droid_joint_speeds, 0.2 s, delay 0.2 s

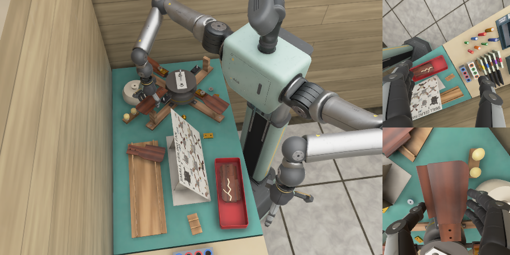R joints 100 94 -123 123 -70 -12 -162, 309 -456 158, 0 2 -100, 15 -99 -2, 80, tips 0 -49 145, 23 49 147, 0 48 147, -23 46 147. L joints 161 60 -146 122 -84 30 -23, 407 381 442, 0 0 -100, 94 35 0, 126, tips 0 76 145, 23 -74 147, 0 -74 147, -23 -74 147. Torso joints 867. Base. Camera 915 502 1565, -38 -41 -83, -72 69 0

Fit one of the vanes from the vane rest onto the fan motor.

[-0.06, -0.05, -0.02, 0.11, 0.07, -0.07, 0.13, 0.49, 0.000, 0.000, 0.000, 0.000, 0.000, 0.000, 0.000, 0.000, 0.000, 0.000, 0.000, 0.000, 0.00, 0.00, 0.00, 0.00, 0.00, 0.00, 0.00, 0.00, 0.000, 0.000, 0.000, 0.000, 0.000, 0.000, 0.000, 0.000, 0.000, 0.000, 0.000, 0.000, 0.000, 0.000, 0.000, 0.00]
